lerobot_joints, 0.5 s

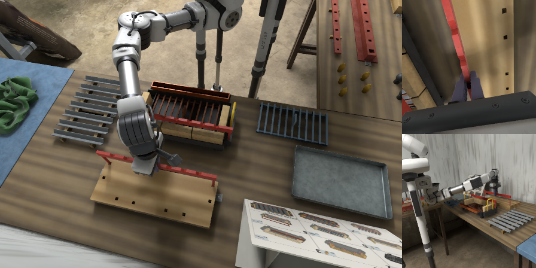R joints 35 104 -90 73 -77 94 -62, 848 27 112, 0 0 -100, 98 19 0, 9. Torso joints 514. Base. Camera 1013 267 770, -42 -22 -88, -41 91 -3
{"j1.pos": 35.0, "j2.pos": 104.1, "j3.pos": -89.7, "j4.pos": 73.4, "j5.pos": -76.9, "j6.pos": 94.2, "j7.pos": -62.1, "grip.pos": 8, "t1.pos": 513.7, "forward.pos": 0.0, "left.pos": 0.0, "turn_left.pos": 0.0}

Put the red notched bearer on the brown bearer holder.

{"j1.pos": 35.3, "j2.pos": 103.2, "j3.pos": -90.2, "j4.pos": 74.3, "j5.pos": -77.5, "j6.pos": 93.2, "j7.pos": -61.6, "grip.pos": 0, "t1.pos": 513.8, "forward.pos": 0.0, "left.pos": 0.0, "turn_left.pos": 0.0}
